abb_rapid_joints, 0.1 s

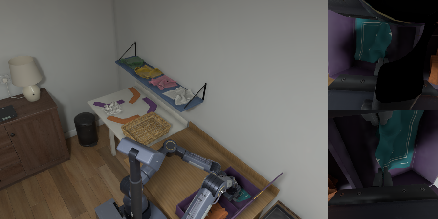R joints -24 56 -23 81 -29 31 -55, 635 -149 43, 38 -17 -91, 92 0 39, 3. L joints 5 73 52 72 -87 58 -28, 634 -35 49, 38 -17 -91, -92 0 -39, 2. Torso joints 465. Base. Camera -351 -563 1445, 51 62 -60, 79 -61 4
T_ROB_R: MoveAbsJ [-24.4,56.1,-22.8,81.1,-29.3,31.0,-54.9], vmax, fine, tool0;
T_ROB_R: g_MoveTo 3.2;
T_ROB_L: MoveAbsJ [5.0,73.2,51.7,72.4,-87.0,57.9,-27.9], vmax, fine, tool0;
T_ROB_L: g_MoveTo 2.0;
Set_torso [464.6];
Set_base [0.0,0.0,0.0];

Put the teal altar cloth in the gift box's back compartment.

T_ROB_R: MoveAbsJ [-24.6,56.4,-23.0,81.6,-29.4,30.8,-54.5], vmax, fine, tool0;
T_ROB_R: g_MoveTo 5.1;
T_ROB_L: MoveAbsJ [5.2,73.3,51.6,73.0,-86.9,57.7,-27.5], vmax, fine, tool0;
T_ROB_L: g_MoveTo 5.1;
